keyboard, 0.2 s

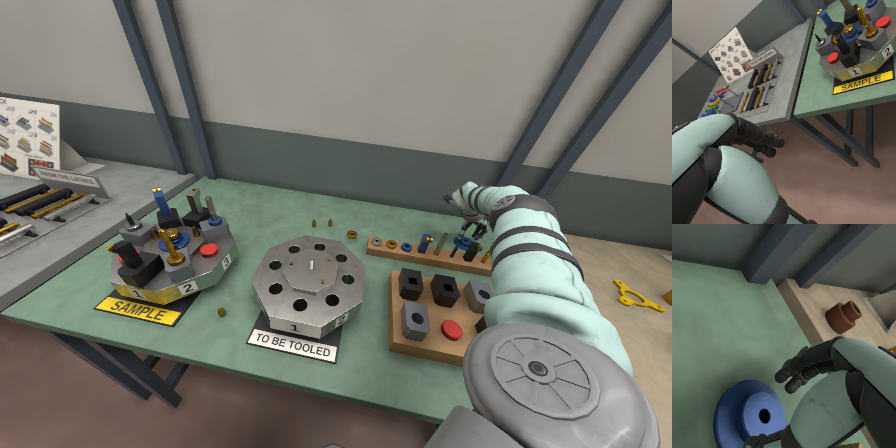R 513 484 604, 0 100 0, 98 0 22, 51, tips 13 8 104, 20 71 105, 5 71 106. L -387 166 -115, 0 100 0, 58 0 -81, 81, tips 13 10 103, 18 -89 104, 3 -90 105. Base. Head -36 31. Camera 1368, 5 61 79, 100 -8 0

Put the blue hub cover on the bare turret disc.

R> f10 x1
